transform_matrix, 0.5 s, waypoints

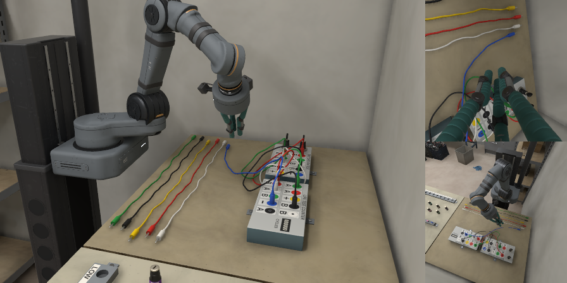R 471 102 952, -2 57 -82, -45 73 51, 14. Base. Camera 670 -971 1340, -23 90 -36, 97 25 1
matrix: -0.891 -0.454 -0.024 0.471 -0.386 0.729 0.565 0.102 -0.239 0.513 -0.824 0.952; gripper: 0.014
base: 0.000 0.000 0.000

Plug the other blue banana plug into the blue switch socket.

matrix: -1.000 -0.017 -0.021 0.418 -0.027 0.503 0.864 0.227 -0.004 0.864 -0.503 0.859
